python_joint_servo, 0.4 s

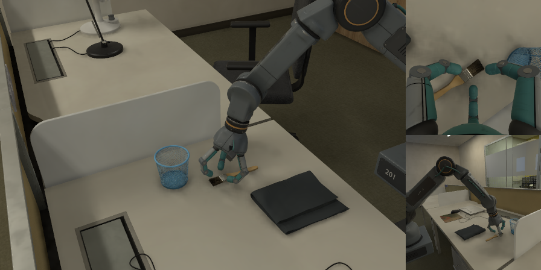R joints 29 44 97 15 28 5, 603 -254 21, 32 0 -95, 47 -87 16, 47, tips 0 -32 133, 27 16 133, -27 16 133. Torso joints 410. Camera 983 522 758, -33 -75 -57, -91 42 -4
arm.servo_j([0.502, 0.774, 1.687, 0.265, 0.482, 0.093])
arm.gripper.move(0.047)
arm.move_thumb(0.000, -0.032, 0.133)
arm.move_index(0.027, 0.016, 0.133)
arm.move_middle(-0.027, 0.016, 0.133)
torso.move(0.410)

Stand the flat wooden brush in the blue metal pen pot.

arm.servo_j([0.508, 0.795, 1.677, 0.283, 0.475, 0.065])
arm.gripper.move(0.048)
arm.move_index(0.028, 0.016, 0.132)
arm.move_middle(-0.028, 0.016, 0.132)
